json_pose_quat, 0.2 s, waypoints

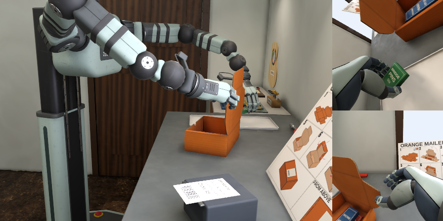R 588 -182 201, 3 82 -56, 100 1 8, 36, tips 12 15 104, 17 64 105, 3 64 105, -11 64 102. L 616 246 79, 5 4 -100, -61 79 1, 40, tips 13 -13 104, 18 -66 105, 3 -66 105, -11 -65 102. Base. Camera 737 -1059 390, -33 91 -25, 94 34 1
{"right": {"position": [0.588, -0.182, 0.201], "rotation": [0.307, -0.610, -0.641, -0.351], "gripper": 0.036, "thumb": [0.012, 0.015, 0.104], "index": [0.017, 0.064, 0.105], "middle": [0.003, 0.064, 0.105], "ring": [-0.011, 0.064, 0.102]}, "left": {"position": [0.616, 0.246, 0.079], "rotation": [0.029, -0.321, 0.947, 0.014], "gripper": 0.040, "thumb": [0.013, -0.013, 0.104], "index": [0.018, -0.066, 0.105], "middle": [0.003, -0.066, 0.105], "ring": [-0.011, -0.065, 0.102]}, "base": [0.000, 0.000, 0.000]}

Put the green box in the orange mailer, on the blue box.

{"right": {"rotation": [0.306, -0.610, -0.641, -0.351], "middle": [0.003, 0.063, 0.105]}, "left": {"position": [0.600, 0.237, 0.083], "rotation": [0.029, -0.279, 0.960, 0.013], "gripper": 0.025, "thumb": [0.013, -0.024, 0.103], "index": [0.018, -0.059, 0.105], "middle": [0.003, -0.062, 0.104], "ring": [-0.011, -0.063, 0.102]}}
